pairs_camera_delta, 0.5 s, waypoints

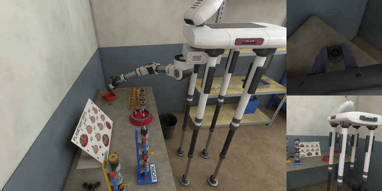R -370 -69 1663, -56 40 72, 56 -46 69, 33. Base. Camera 845, -3 -84 -54

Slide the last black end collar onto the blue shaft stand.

position x=+0 y=-16 z=-16 rotation rx=+0.0 ry=-0.9 rz=-0.6 grip=-10 | base forward=+0 left=+0 turn_left=+0.0
